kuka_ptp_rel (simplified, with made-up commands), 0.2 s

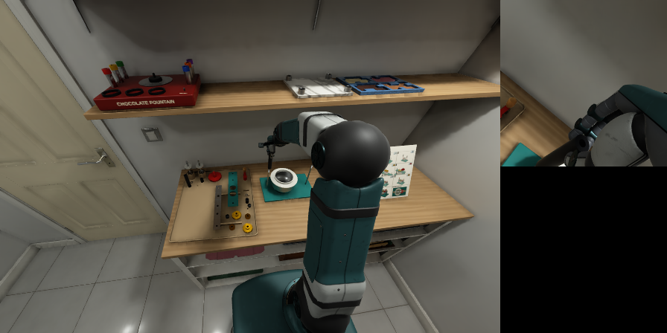R joints 4 17 106 19 -1, 634 -21 277, 3 -1 -100, 100 -6 3, 10, tips 15 34 124, 24 59 126, 6 57 125. Torso joints 704. Base. Head -7 44. Camera 22 162 801, 72 -9 -69, -13 -99 0

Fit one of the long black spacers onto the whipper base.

PTP_REL {A1 0.06, A2 0.21, A3 0.60, A4 -1.11, A5 -0.06}
GRIP(0.0)
